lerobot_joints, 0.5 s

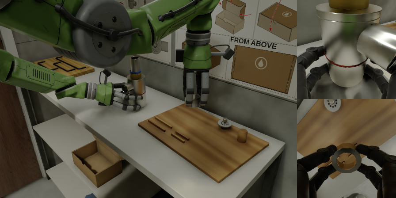R joints 13 -14 59 55 135 126 -84, 482 -293 129, 0 0 -100, -90 -44 0, 31, tips 19 -23 146, 18 24 146, -18 24 146, -18 -24 146. L joints -8 11 11 33 120 -50 -23, 585 -42 32, 61 -75 -26, -78 -63 -1, 56, tips 18 37 146, 18 -35 146, -18 -36 146, -18 38 146. Torso joints 847. Base. Camera -93 -475 426, 78 44 -45, 48 -88 -3
{"right_j1.pos": 13.4, "right_j2.pos": -13.6, "right_j3.pos": 59.2, "right_j4.pos": 55.4, "right_j5.pos": 135.4, "right_j6.pos": 126.3, "right_j7.pos": -84.3, "right_grip.pos": 25, "right_thumb_x.pos": 18.5, "right_thumb_y.pos": -23.3, "right_thumb_z.pos": 146.0, "right_index_x.pos": 18.4, "right_index_y.pos": 24.0, "right_index_z.pos": 146.2, "right_middle_x.pos": -18.4, "right_middle_y.pos": 23.6, "right_middle_z.pos": 146.0, "right_ring_x.pos": -18.4, "right_ring_y.pos": -23.7, "right_ring_z.pos": 146.1, "left_j1.pos": -8.3, "left_j2.pos": 10.7, "left_j3.pos": 10.7, "left_j4.pos": 33.3, "left_j5.pos": 120.0, "left_j6.pos": -50.0, "left_j7.pos": -23.3, "left_grip.pos": 44, "left_thumb_x.pos": 18.4, "left_thumb_y.pos": 36.6, "left_thumb_z.pos": 146.2, "left_index_x.pos": 18.4, "left_index_y.pos": -35.3, "left_index_z.pos": 146.0, "left_middle_x.pos": -18.4, "left_middle_y.pos": -36.2, "left_middle_z.pos": 146.0, "left_ring_x.pos": -18.4, "left_ring_y.pos": 38.2, "left_ring_z.pos": 146.0, "t1.pos": 847.5, "forward.pos": 0.0, "left.pos": 0.0, "turn_left.pos": 0.0}

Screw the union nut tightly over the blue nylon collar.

{"right_j1.pos": -0.4, "right_j2.pos": -7.7, "right_j3.pos": 65.2, "right_j4.pos": 48.0, "right_j5.pos": 130.9, "right_j6.pos": 133.5, "right_j7.pos": -98.8, "right_grip.pos": 13, "right_thumb_x.pos": 18.3, "right_thumb_y.pos": -7.6, "right_thumb_z.pos": 140.6, "right_index_x.pos": 18.4, "right_index_y.pos": -0.8, "right_index_z.pos": 137.3, "right_middle_x.pos": -18.4, "right_middle_y.pos": 1.2, "right_middle_z.pos": 137.6, "right_ring_x.pos": -18.4, "right_ring_y.pos": -0.5, "right_ring_z.pos": 137.6, "left_j1.pos": -8.2, "left_j2.pos": 10.9, "left_j3.pos": 10.3, "left_j4.pos": 33.2, "left_j5.pos": 120.6, "left_j6.pos": -50.3, "left_j7.pos": -23.7, "left_grip.pos": 33, "left_thumb_x.pos": 18.5, "left_thumb_y.pos": 5.3, "left_thumb_z.pos": 137.0, "left_index_x.pos": 19.4, "left_index_y.pos": 12.0, "left_index_z.pos": 124.3, "left_middle_x.pos": -17.4, "left_middle_y.pos": 11.1, "left_middle_z.pos": 125.4, "left_ring_x.pos": -17.4, "left_ring_y.pos": -8.7, "left_ring_z.pos": 128.8, "t1.pos": 847.5, "forward.pos": 0.1, "left.pos": -0.1, "turn_left.pos": 0.0}
